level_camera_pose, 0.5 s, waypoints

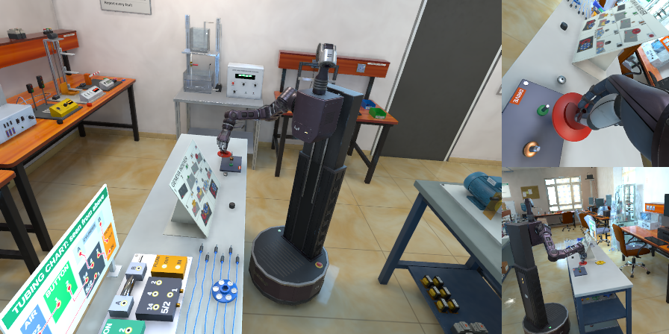R -84 762 1473, 1 100 1, -35 2 -94, 6, tips 13 32 105, 19 51 104, 3 50 102, -8 34 56, -18 33 51. Base. Camera 868, 4 51 86, 100 -9 0
R479691618501600501465502406006t500500500i500500500m500500500r500500500l500500500 B500500500

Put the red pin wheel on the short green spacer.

R489694616501600502499502400000t500510497i500496499m501495498
